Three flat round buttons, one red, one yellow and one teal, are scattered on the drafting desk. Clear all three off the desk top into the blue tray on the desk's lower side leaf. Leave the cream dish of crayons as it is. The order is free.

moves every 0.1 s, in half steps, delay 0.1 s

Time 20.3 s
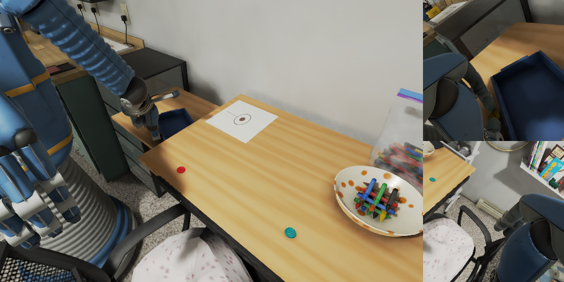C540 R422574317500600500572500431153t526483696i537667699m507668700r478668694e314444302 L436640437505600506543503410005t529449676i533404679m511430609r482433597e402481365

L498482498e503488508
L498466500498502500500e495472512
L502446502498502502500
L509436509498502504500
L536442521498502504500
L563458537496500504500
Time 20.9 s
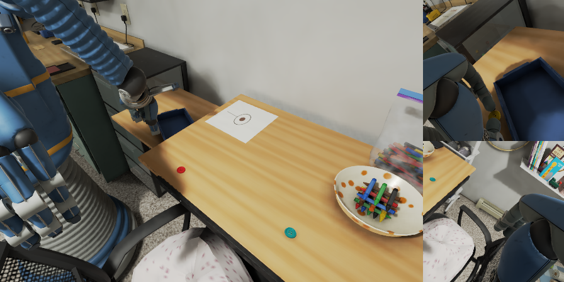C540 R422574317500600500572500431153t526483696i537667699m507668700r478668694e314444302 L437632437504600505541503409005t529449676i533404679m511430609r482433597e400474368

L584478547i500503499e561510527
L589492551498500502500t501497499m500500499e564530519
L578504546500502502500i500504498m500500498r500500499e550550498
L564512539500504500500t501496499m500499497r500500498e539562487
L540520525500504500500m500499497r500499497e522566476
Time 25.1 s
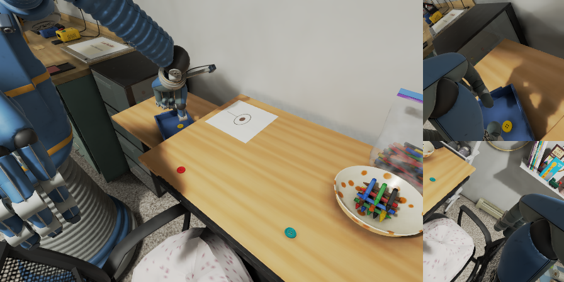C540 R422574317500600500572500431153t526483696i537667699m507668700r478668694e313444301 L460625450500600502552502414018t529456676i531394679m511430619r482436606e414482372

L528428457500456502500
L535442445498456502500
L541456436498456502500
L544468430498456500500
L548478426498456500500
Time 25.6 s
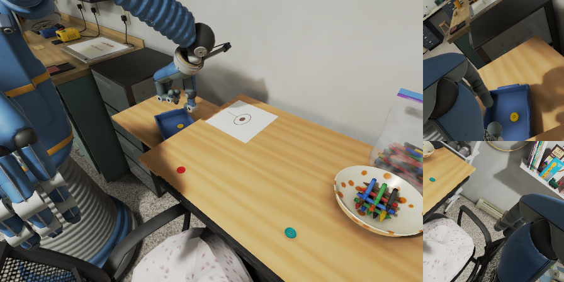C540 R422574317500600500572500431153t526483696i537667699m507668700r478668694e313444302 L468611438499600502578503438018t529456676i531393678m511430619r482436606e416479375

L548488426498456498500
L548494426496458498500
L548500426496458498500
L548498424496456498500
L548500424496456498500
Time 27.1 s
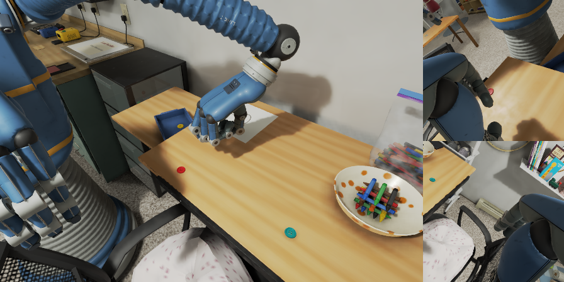C540 R422574317500600500572500431153t526483696i537667699m507668700r478668694e313444302 L503610386496600502593503538018t529456676i531393678m511430619r482436606e443498391

L548498424496456496500
L546498424496456496500
L548498424496456496500
L546498424496456494500
L546500424496454494500
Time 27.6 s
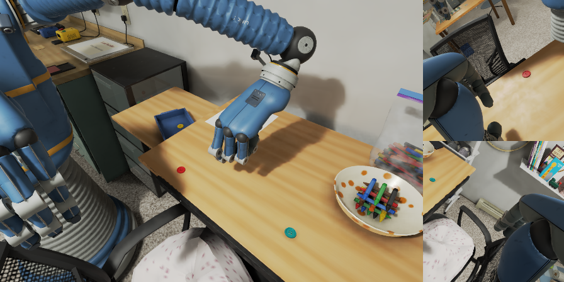C540 R422574317500600500572500431153t526483696i537667699m507668700r478668694e313444302 L514611368496600501574502567018t529456676i531393678m511430619r482436606e448504396

L548500424496454494500
L548498424496454494500
L548498424496456496500
L546498424496456496500
L546498424496456496500
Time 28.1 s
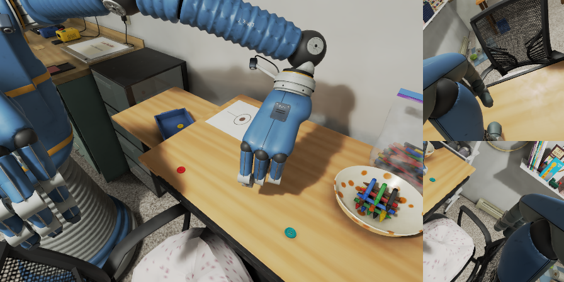C540 R422574317500600500572500431153t526483696i537667699m507668700r478668694e313444302 L526611351497600500546501589018t529456676i531393678m511430619r482436606e450509397

L546498424496456494500
L546500424496454494500
L544500426497454494500
L540504430497456494500
L535508437497456494500
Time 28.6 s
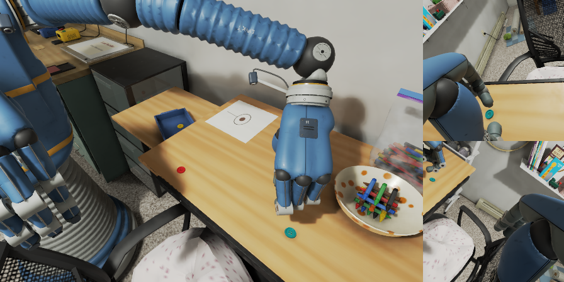C540 R422574317500600500572500431153t526483696i537667699m507668700r478668694e313444302 L538612332497600500509501600018t529456676i531393678m511430619r482436606e451517396

L530510447496456494500
L523514460496456494500
L514516475497462494500e484502475
L507516483498472496500
L501510492500484496500
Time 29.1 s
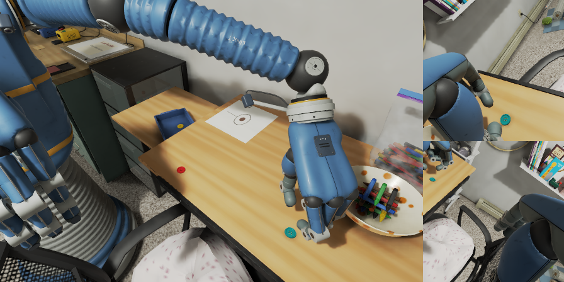C540 R422574317500600500572500431153t526483696i537667699m507668700r478668694e313444302 L544616323499600498480501598018t529456676i531393678m511430619r482436606e447516391

hold
hold
L494496503
hold
L494498503
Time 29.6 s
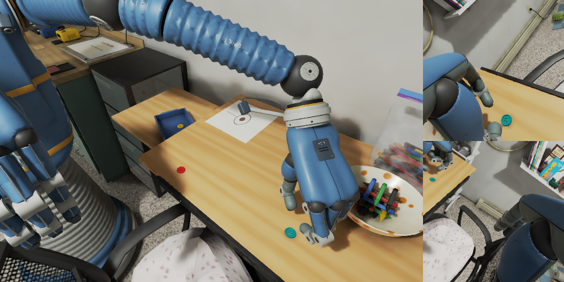C540 R422574317500600500572500431153t526483696i537667699m507668700r478668694e313444302 L544617322500600498476502597018t529456676i531393678m511430619r482436606e445515389

L492508499
L490520495
L487532491
L487538491
L490536495
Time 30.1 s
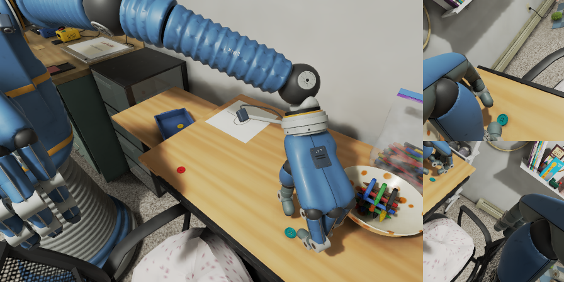C540 R422574317500600500572500431153t526483696i537667699m507668700r478668694e313444302 L544622321500600498476502597018t529456676i531393678m511430619r482436606e445517389

L492532499
L494522501
L494516501
L494512503
L494506503
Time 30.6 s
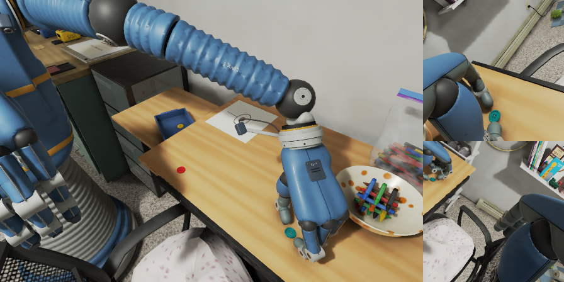C540 R422574317500600500572500431153t526483696i537667699m507668700r478668694e313444302 L543629320500600498476502597018t529456676i531393678m511430619r482436606e446523389

Li500500501
L494504503
Lt500495500i500503501
Li500504501
Li500504501
Lt500498500i500504501
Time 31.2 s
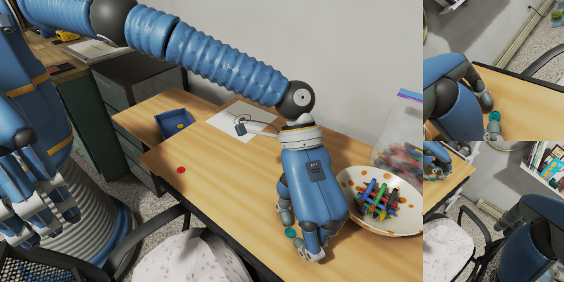C540 R422574317500600500572500431153t526483696i537667699m507668700r478668694e313444302 L543629320500600497476502597014t529453676i531395678m511430619r482436606e446524389

Li500504501
Lt500498500i500505500
Lt500498500
Lt500497500i500504501
Lt500497500i500504501
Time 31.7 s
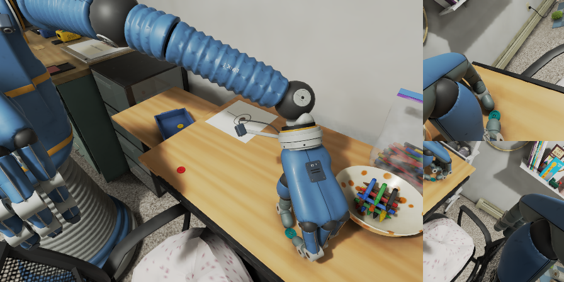C540 R422574317500600500572500431153t526483696i537667699m507668700r478668694e313444302 L543629320500600497476503597008t529450676i532401678m511430619r482436606e446524389

Lt500497500i500504501
Lt500497500i500505500
Lt500500499i500501499r500500499
Lt501498498i501502498m500500495r500500496
Lm500501495r500500495
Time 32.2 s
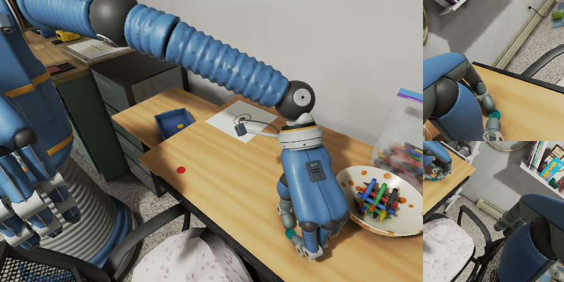C540 R422574317500600500572500431153t526483696i537667699m507668700r478668694e313444302 L543629320500600497476503597005t529448676i532403678m511430619r482436606e446524389

Li500503500m500501495r500500495
L493494507m500500495r500500495
L493488507m500500495r500500495
L495480506m500500495r500499496
L494474503m500500495r500499496
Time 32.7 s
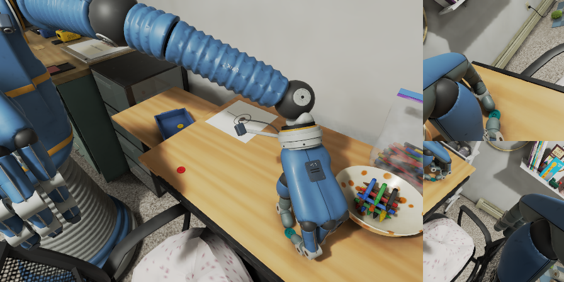C540 R422574317500600500572500431153t526483696i537667699m507668700r478668694e313444302 L543629320500600498476502597005t530448675i532404678m511430610r482435598e446523389

L494468501t500497500i500503499m500499496r500498497
L494470501m500499497
Lm500499498r499498499
L494488503t500498499i500502499m500499501r500499501
Lm500500503r500500502
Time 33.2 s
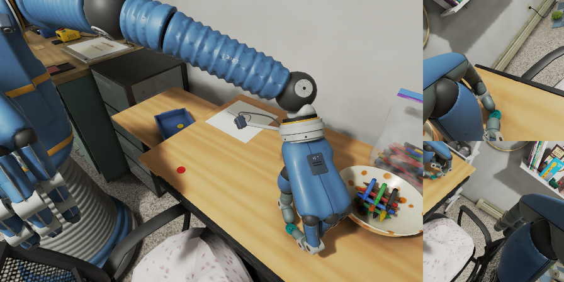C540 R422574317500600500572500431153t526483696i537667699m507668700r478668694e313444302 L543624320500600498476502597005t529448676i532404678m511429604r481433593e445519388

Lm500500504r500501503
hold
hold
hold
L494494503
L492492503
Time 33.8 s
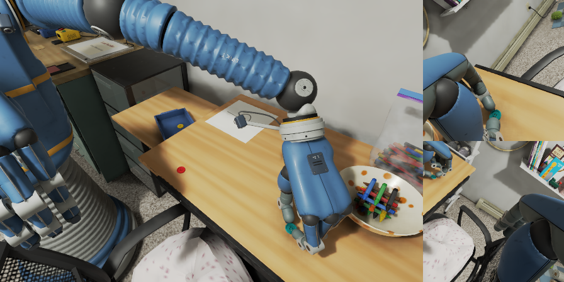C540 R422574317500600500572500431153t526483696i537667699m507668700r478668694e313444302 L543624320500600498476502597005t529448676i532404678m511429608r481433596e445519388

Lm500500501r500501501
hold
hold
hold
L491482509500498500500
L485464517
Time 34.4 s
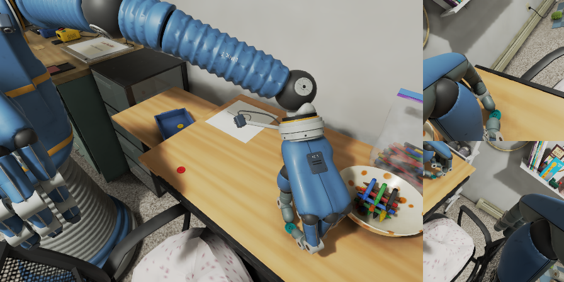C540 R422574317500600500572500431153t526483696i537667699m507668700r478668694e313444302 L543623321500600498476502597005t529448676i532404678m511429609r481434597e445518388

L473448532498498498500
L460442552500498498500
L446450575500496500500
L436460592t501497499i501503499m500500499r500499499
L428476602502498504500m500500498r500499498
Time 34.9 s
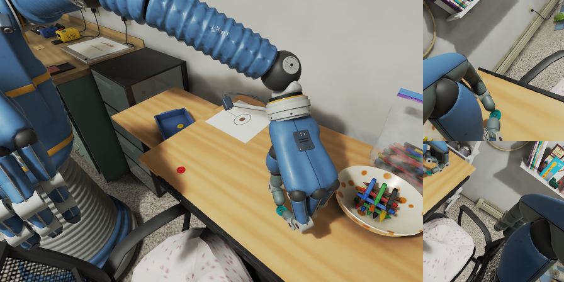C540 R422574317499600500572500431153t526483696i537667699m507668700r478668694e313444302 L537614329502600496473505596005t529448676i532404678m511429609r481434597e437500384

L427486605502498504500i501504499m500500497r500499497
L425492607m500500497r500499497e485444515
L423496607503498506500t500496499
L423496607503498506500m500499498
L423498607
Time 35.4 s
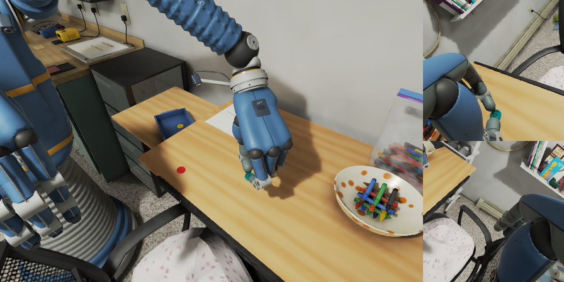C540 R422574317499600500572500431153t526483696i537667699m507668700r478668694e313444301 L520611353503600495471506595005t530448676i533404679m511429605r481433594e430480386

L425496607503498506500
L425498607
L425498607502498504500
L423500607
L423498609502498504500
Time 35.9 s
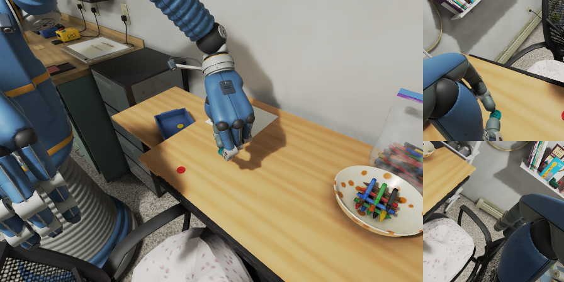C540 R422574317499600500572500431153t526483696i537667699m507668700r478668694e313444301 L503611377503600494468507595005t529448676i533404679m511428604r481432593e427468392

L423498609503498506500e510486525
L425498609503498506500
L425498607503498506500
L425498607502498504500
L423500609502496504500
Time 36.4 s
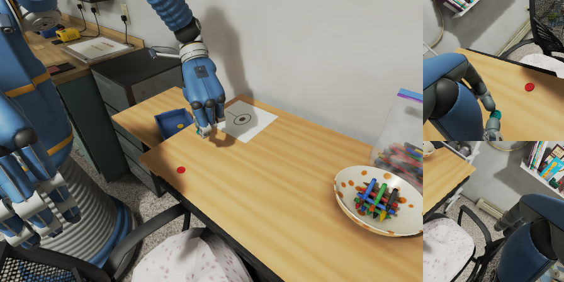C540 R422574317500600500572500431153t526483696i537667699m507668700r478668694e313444301 L486611402504600494466507594005t529448676i533404679m511428604r481432593e428462400

L423500609
L425502607500498504500e536506545
L425510607500498504500
L425520607
L428536602503496506500
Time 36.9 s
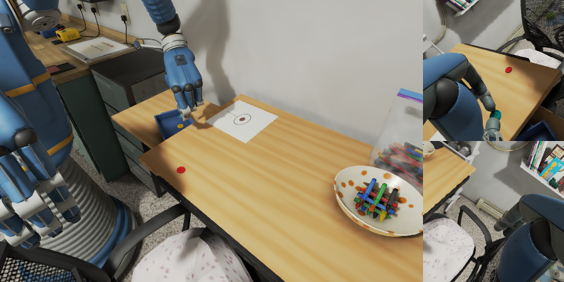C540 R422574317500600500572500431153t526483696i537667699m507668700r478668694e313444301 L468612428504600493463508593005t529448676i533404679m511428604r481432593e437460416

L436550594
L448562575502496504500
L460566554
L475558534502498502500
L484546519
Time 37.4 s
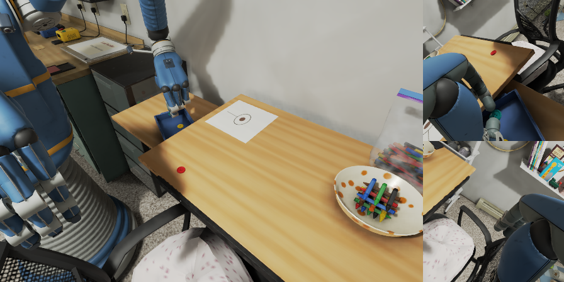C540 R422574317500600500572500431153t526483696i537667699m507668700r478668694e313444301 L457623445504600493461508592005t529448676i533404679m511428604r481432593e450470428

L493524511
hold
hold
L496496500t501498499i500503498m500501501
Lm500501503r500501502
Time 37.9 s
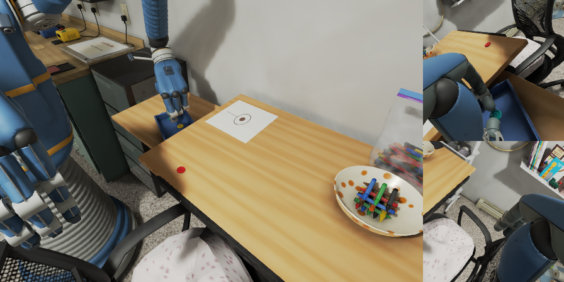C540 R422574317500600500572500431153t526483696i537667699m507668700r478668694e313444301 L455630447503600493461507592005t529448676i533404679m511428604r481432593e454476431

Li500502499m500501504r500501503
hold
Lm500500502r500500502
L498498498
hold
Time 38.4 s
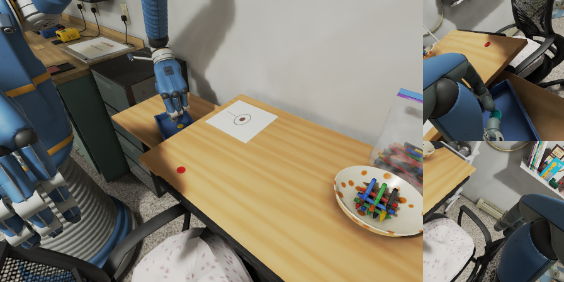C540 R422574317500600500572500431153t526483696i537667699m507668700r478668694e313444301 L455630447503600494461507592005t530448676i532404679m511430608r481433596e454476431

hold
hold
L498512502
L498526502
L498542500
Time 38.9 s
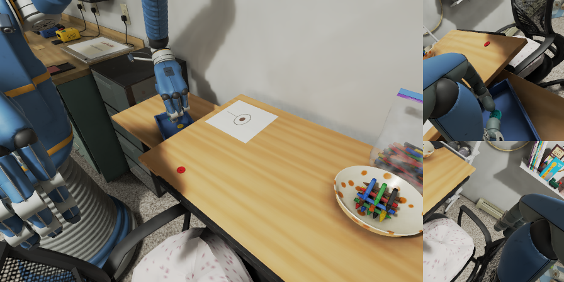C540 R422574317500600500572500431153t526483696i537667699m507668700r478668694e313444301 L455632447503600494461507592005t530448676i532404679m511430609r481433597e454477431

L500544500
L498542500
L496532500i500503499
L496522500500498498500t501497499r500500499
L498512500m500500499
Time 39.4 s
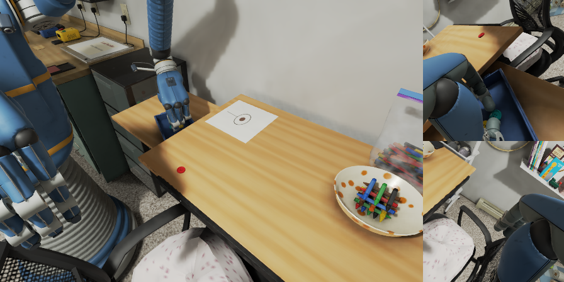C540 R422574317500600500572500431153t526483696i537667699m507668700r478668694e313444301 L455642447503600493460507592005t530448676i532404679m511430609r481433597e460487435

L498506500t500499500i500501500m500500499
L498500500500500500500t500501500i500499500m500500501r500500501
Lt500503500i500498500m500500501r500500501
Lt500504500i500496500
L496496500t500505500i499493500m500500503r500501504
